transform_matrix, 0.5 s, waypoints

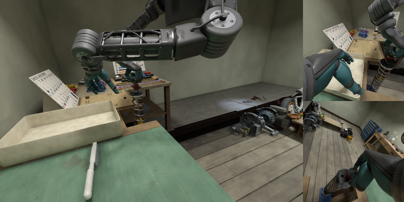R 321 -16 1004, 1 -1 -100, -80 60 -1, 1, tips 18 34 106, 19 56 108, 7 44 66, -10 41 58. L 480 128 1032, -42 -25 -87, -51 86 0, 91, tips 15 6 124, 21 -99 125, 4 -100 125, -13 -99 121. Base. Camera 517 737 1182, -33 -88 -35, -93 37 -7
right matrix: -0.599 -0.800 0.007 0.321 -0.800 0.599 -0.012 -0.016 0.006 -0.013 -1.000 1.004; gripper: 0.001; thumb: 0.018 0.034 0.106; index: 0.019 0.056 0.108; middle: 0.007 0.044 0.066; ring: -0.010 0.041 0.058
left matrix: -0.749 -0.508 -0.425 0.480 -0.441 0.861 -0.252 0.128 0.494 -0.002 -0.869 1.032; gripper: 0.091; thumb: 0.015 0.006 0.124; index: 0.021 -0.099 0.125; middle: 0.004 -0.100 0.125; ring: -0.013 -0.099 0.121
base: 0.000 0.000 0.000

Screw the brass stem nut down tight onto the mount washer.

right matrix: -0.995 0.097 0.004 0.323 0.097 0.995 -0.004 -0.014 -0.004 -0.004 -1.000 1.003; gripper: 0.000; thumb: 0.019 0.043 0.102; index: 0.020 0.048 0.103; middle: 0.007 0.044 0.064; ring: -0.010 0.042 0.056
left matrix: -0.749 -0.508 -0.426 0.480 -0.441 0.861 -0.251 0.128 0.494 0.000 -0.869 1.032; index: 0.021 -0.100 0.125; ring: -0.013 -0.099 0.122
